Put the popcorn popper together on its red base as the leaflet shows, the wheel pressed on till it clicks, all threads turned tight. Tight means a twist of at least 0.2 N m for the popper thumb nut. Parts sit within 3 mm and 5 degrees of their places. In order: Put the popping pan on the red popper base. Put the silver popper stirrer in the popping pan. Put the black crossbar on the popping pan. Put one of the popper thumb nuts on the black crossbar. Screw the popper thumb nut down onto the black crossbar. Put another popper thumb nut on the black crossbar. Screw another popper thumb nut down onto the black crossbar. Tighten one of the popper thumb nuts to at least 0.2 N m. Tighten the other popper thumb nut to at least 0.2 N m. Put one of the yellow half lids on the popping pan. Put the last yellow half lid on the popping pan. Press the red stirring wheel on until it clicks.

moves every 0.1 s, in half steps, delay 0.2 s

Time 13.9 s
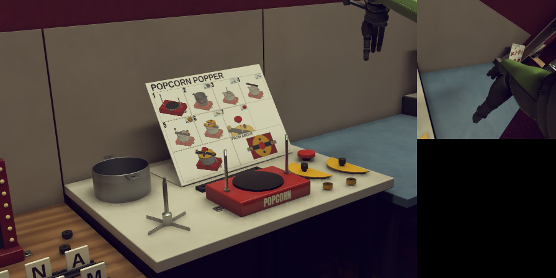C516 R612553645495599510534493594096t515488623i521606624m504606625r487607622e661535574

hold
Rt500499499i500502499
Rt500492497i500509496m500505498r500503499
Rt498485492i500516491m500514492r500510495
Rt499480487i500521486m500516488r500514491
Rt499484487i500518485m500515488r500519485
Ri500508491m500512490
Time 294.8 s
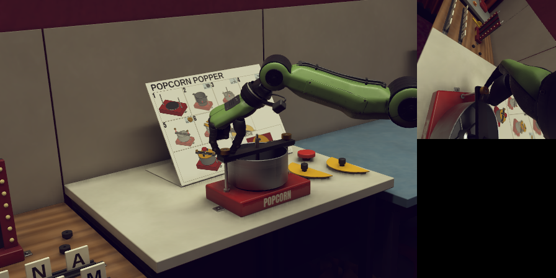C516 R504593552494594534400496493008t514531624i515563625m507544566r490542558e601564528

Ri509457474m500501498r500501499
Rr500501499
hold
R497500499494506500500
R496500501489514500500
R496498501483520500500
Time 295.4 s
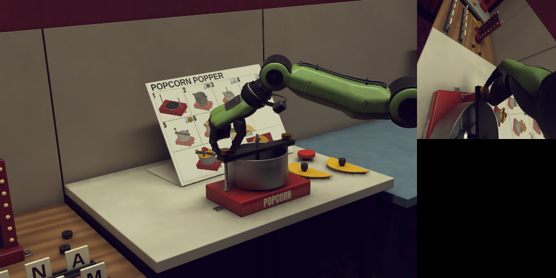C516 R504593552494594534400496493008t515532624i515563625m507545563r490543556e601564528

R497498503481524501500
R497498503479526501500
R497498503480526503500
R499498503484522504500
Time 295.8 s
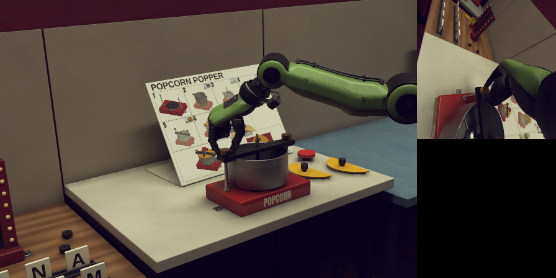C516 R504593552498597522400496509008t512531624i516563625m507545563r490543556e600561529

R500498504488518502500
R499500503492510501500t513543477i508458476
Rt513539480i507462479
Rt515543477i508459476
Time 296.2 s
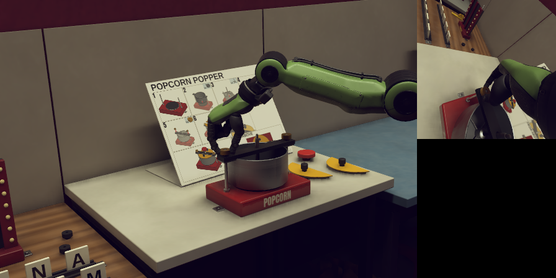C516 R504593552498599512403496523007t509531624i516562625m507545563r490543556e599560529

R500500504500500500500
R501498504500502500500t515543476
R502500510493512503500
R504500518485524506500
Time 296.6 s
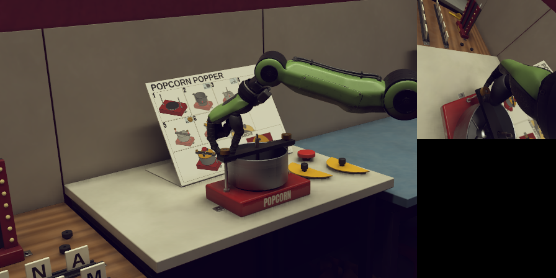C516 R504593552498599511403496524007t509531624i516562625m507545563r490543556e599560530

R504500518483528506500
R504502516483526506500
R505502513489518504500
Rt514544476
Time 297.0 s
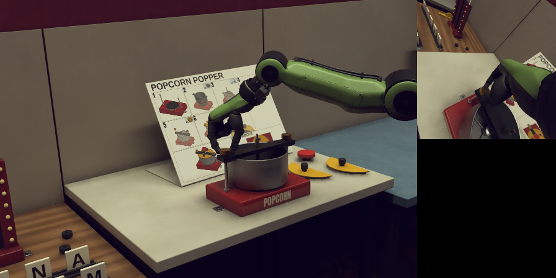C516 R504593552496600503407495537008t512531624i516562625m507545563r490543556e600561531

hold
hold
R504502511493512503500
R506502511486522507500
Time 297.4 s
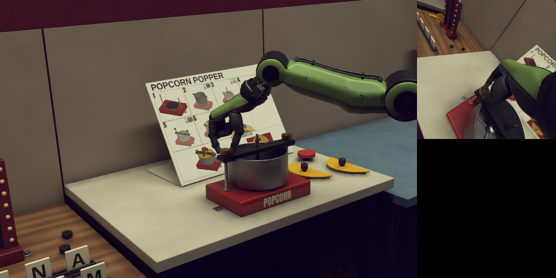C516 R504593552494600499410495543008t514531624i516562625m507545563r490543556e600561531

R506502511485526510500
R505502509485524510500
R505502509489516506500
hold
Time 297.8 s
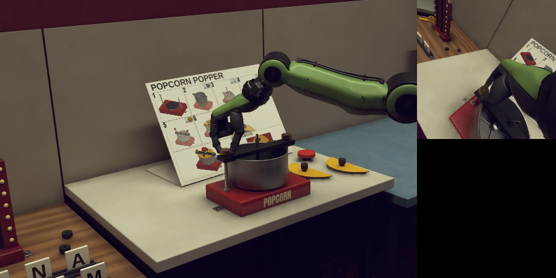C516 R504593553489599491417495556008t515531624i516562625m507545563r490543556e602563532

hold
R505502507493512505500
R507502508489520511500
R507502508486522514500
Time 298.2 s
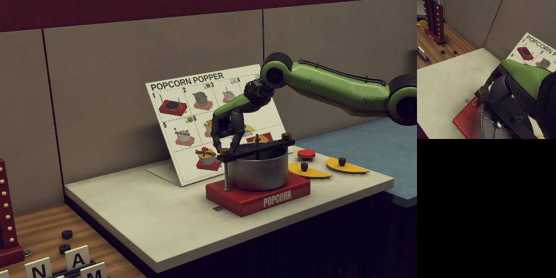C516 R505593553486598489420496559008t515531624i516563625m507545563r490543556e602564532

R507502508487520511500
R507502508490514508500
hold
hold
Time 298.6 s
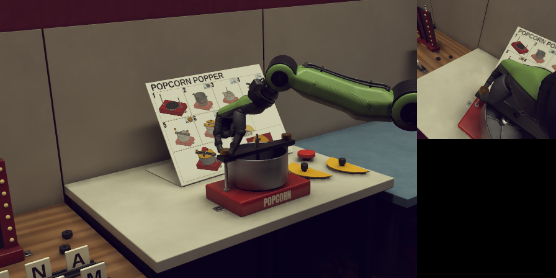C516 R505593553476595482429496571008t515531624i516563625m507545563r490543556e605568532

R507502506497506503500
R507502506492512507500
R508502505490516512500
R508502505488516513500
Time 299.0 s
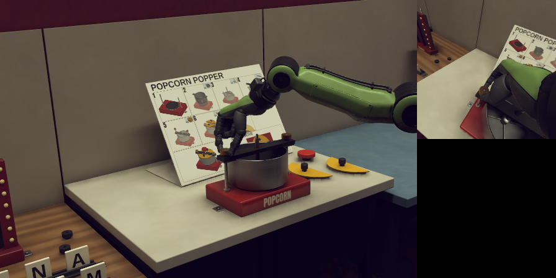C516 R505593553474595481431495572008t515531624i516563625m507545563r490543556e606568533

R507502506493512509500
hold
hold
R501502502500500500500t509534485i506466484
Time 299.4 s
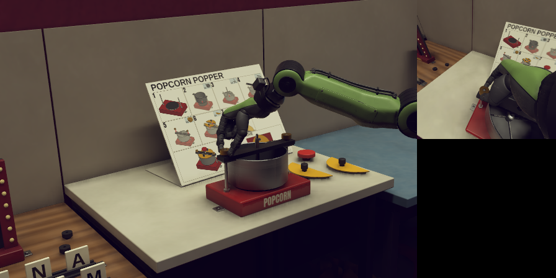C516 R505593553465591477438496579008t514531624i516563625m507545563r490543556e608571533

R497500499t503512497i501488497
R497500497t500499500i500501500
R497502499t501498500i501502500
Rt502497500i501503500
